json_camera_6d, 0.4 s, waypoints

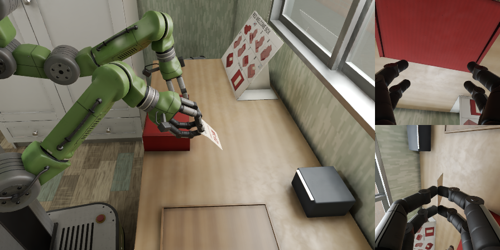R 26 3 688, 75 40 52, -63 66 41, 0, tips 18 -6 146, 18 6 145, -18 5 145, -18 -7 146. L -31 -109 895, 23 71 67, -20 -63 75, 94, tips 18 55 147, 18 -55 147, -18 -55 146, -18 55 146. Base. Camera 646, 0 -76 -65
{"right": {"position": [0.026, 0.003, 0.688], "rotation": [0.179, 0.640, -0.747, -0.633, 0.656, 0.410], "gripper": 0.000, "thumb": [0.018, -0.006, 0.146], "index": [0.018, 0.006, 0.145], "middle": [-0.018, 0.005, 0.145], "ring": [-0.018, -0.007, 0.146]}, "left": {"position": [-0.031, -0.109, 0.895], "rotation": [-0.951, 0.310, 0.003, -0.204, -0.633, 0.747], "gripper": 0.094, "thumb": [0.018, 0.055, 0.147], "index": [0.018, -0.055, 0.147], "middle": [-0.018, -0.055, 0.146], "ring": [-0.018, 0.055, 0.146]}, "base": [0.000, 0.000, 0.000]}

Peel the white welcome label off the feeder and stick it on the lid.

{"right": {"position": [-0.035, -0.014, 0.714], "rotation": [0.205, 0.636, -0.744, -0.631, 0.667, 0.397], "gripper": 0.000, "thumb": [0.018, 0.003, 0.142], "index": [0.018, -0.004, 0.140], "middle": [-0.018, -0.004, 0.141], "ring": [-0.018, 0.005, 0.140]}, "left": {"position": [-0.031, -0.109, 0.895], "rotation": [-0.951, 0.310, 0.004, -0.204, -0.633, 0.746], "gripper": 0.095, "thumb": [0.018, 0.055, 0.147], "index": [0.018, -0.055, 0.147], "middle": [-0.018, -0.056, 0.146], "ring": [-0.018, 0.056, 0.146]}, "base": [0.000, 0.000, 0.000]}
